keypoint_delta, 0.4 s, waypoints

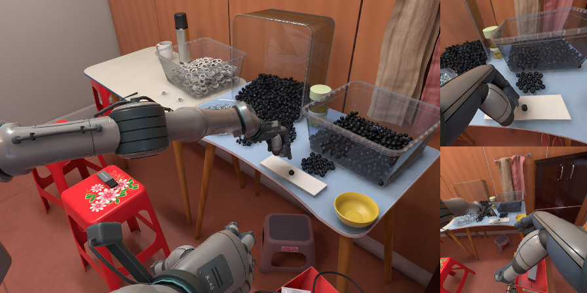R -51 378 293, -32 69 65, 89 -3 46, 93, tips 15 -10 122, 21 103 119, 4 105 123, -13 105 119, -28 101 98. L 160 619 788, 41 89 -22, -47 0 -88, 0, tips 22 -45 80, 18 -50 119, 6 -36 87, -9 -31 78, -20 -32 71. Camera 686, -4 58 81, 100 6 0

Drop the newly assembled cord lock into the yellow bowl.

R500500500 L500500500473501449527500550t494551542i498447499m501501501r500500500l502499499
